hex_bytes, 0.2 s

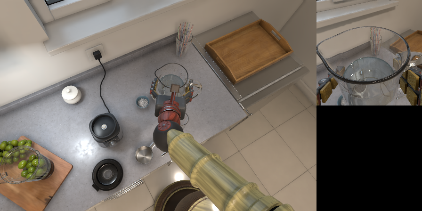R 74 646 368, 10 50 86, 99 0 -12, 105. Camera 964, 3 92 39, 100 -4 0

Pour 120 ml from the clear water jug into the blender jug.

7466026E88AA8007B7466
